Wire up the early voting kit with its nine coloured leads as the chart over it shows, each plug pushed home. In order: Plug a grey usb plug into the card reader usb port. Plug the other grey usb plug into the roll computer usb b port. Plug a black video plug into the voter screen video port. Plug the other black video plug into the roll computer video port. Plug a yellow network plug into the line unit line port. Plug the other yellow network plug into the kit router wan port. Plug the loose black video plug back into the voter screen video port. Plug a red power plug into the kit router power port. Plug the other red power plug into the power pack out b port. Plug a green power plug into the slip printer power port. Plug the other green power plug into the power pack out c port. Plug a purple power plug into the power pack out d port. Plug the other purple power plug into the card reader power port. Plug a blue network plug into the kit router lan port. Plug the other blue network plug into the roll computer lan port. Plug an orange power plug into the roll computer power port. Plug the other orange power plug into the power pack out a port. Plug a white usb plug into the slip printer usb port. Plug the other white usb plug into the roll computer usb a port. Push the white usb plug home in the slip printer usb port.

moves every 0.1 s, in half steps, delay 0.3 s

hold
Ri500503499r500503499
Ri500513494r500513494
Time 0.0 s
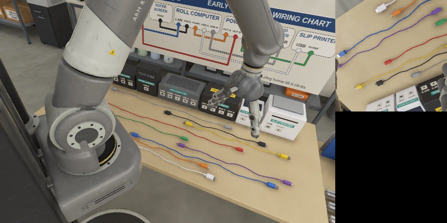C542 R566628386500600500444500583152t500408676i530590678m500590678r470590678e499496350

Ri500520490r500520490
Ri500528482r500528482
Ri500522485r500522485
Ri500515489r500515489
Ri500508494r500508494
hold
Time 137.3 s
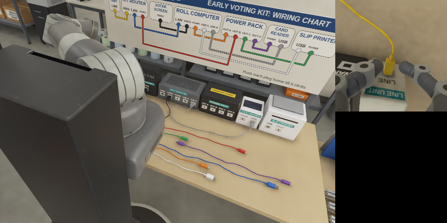C542 R412678522505599509404503526023t500476675i530624657m500522678r470624657e417579424

R572500421497548501500
R575504420497550501500
R575504423497550501500
R576502426498550499500e484484481
R576502426498550499500e487486484
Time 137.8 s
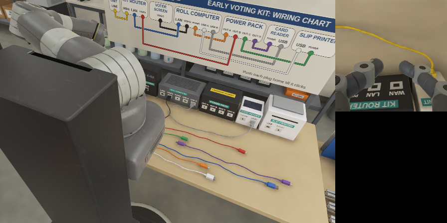C542 R427676502506600506419502559023t500476675i530625657m500522678r470624657e402568411

R574502425497550501500e494484491
R576502426497550501500
R577502427497548501500
R577502427497548501500
R576502429499550502500e510484510
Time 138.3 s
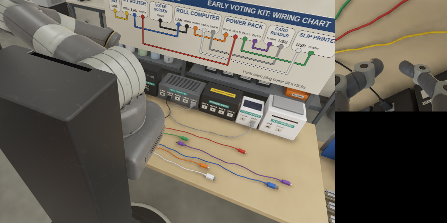C542 R448676481507600502457501590023t500476675i530625657m500522678r470624657e398561406

R576502429499550502500e516490516
R576502429499548502500e519484518
R576506429500542500500e525494524
R573516429498532499500e525504527
R561520440498520499500e523510526
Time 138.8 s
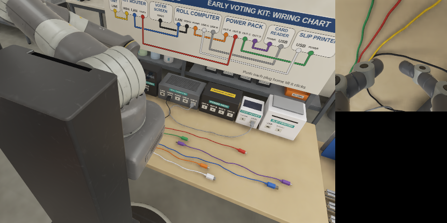C542 R472677459505600498508501600023t500476675i530625657m500522678r470624657e402555409

R544520457e518516520
R527514475500502500500e511512512
R510506490
hold
hold
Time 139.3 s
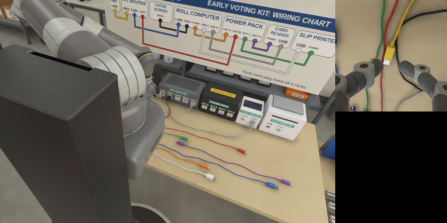C542 R486681445505600497525501597023t500476675i530625657m500522678r470624657e407557415

R500500500
R511504495t500504500m500496500
R527508489497500501500
R539518486
R543530484e528534527
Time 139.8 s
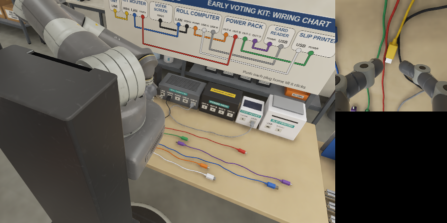C542 R487682445505600497525501597023t500476675i530625657m500522678r470624657e408557416

R534534487t500507498i500495504m500489496r500497503e522540520
R515532493t500501500i500500501m500497500r500500499
R503526499t500507498i500496504m500490497r500497502
R498518499t500501500i500502499m500501501r500501499
R501512496t500499500
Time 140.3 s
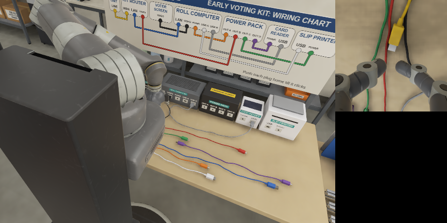C542 R496689441504600496525503597009t500482675i530623658m500514676r470623658e414564421

R501506496t500495501m500507502r500502499
R498502496t500492502i500501499m500509502
R494500498t500492502m500509502
R489502502t500492502i500502498m500509502
R480502508t500494501m500507501
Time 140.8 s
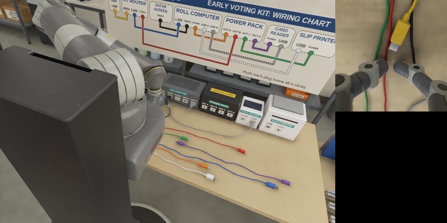C542 R496693440505600496525502597008t500483674i530623658m500514677r470625657e415567422

R475504512t500495500m500507501
R474504513t500496500e480500486
R471504514500500500500e485504487
R470504516t500502500i500501499m500498500e486498488
R471504514t500508498i500499501m500491498r500497502e490496490
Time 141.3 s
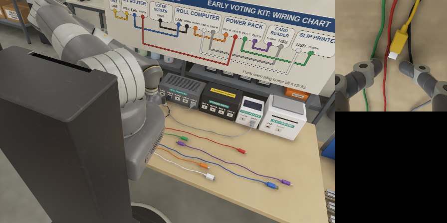C542 R492692442505600496526502597024t500475676i530623659m500522677r470624657e413565421

R474504513t500513496i500496504m500483494r500494505e490500490
R479504512t500515495i500493506m500481493r500493506
R487504508t500497502i500504496m500507503r500503497
R492502504t500494503i500506495m500510504
Rt500493503m500511504
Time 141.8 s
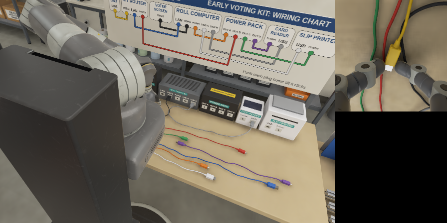C542 R485693446505600496526503597011t500480674i530620661m500514675r470621660e409565417

Rt500493502m500510503
hold
Rt500494502m500509503
R500502500
R500496500
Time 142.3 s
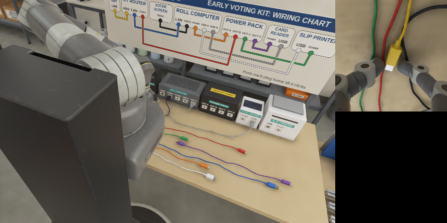C542 R483692446505600496526502597020t500477676i530625657m500520677r470624657e408564417

R496494502
R490494508500502500500t500501499m500505501
R487496508500504500500t500503499m500499500
R487502505500504500500m500495499
R491508503m500494498
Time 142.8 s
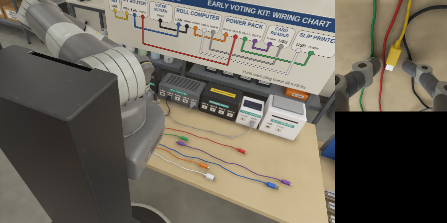C542 R482691447505600496526502596032t500472677i530625657m500528680r470624657e408563416

R494512501m500495498
R498512499m500496499
Rt500506499m500499500
R498508496497500501500m500501500
Rt500506500m500501501
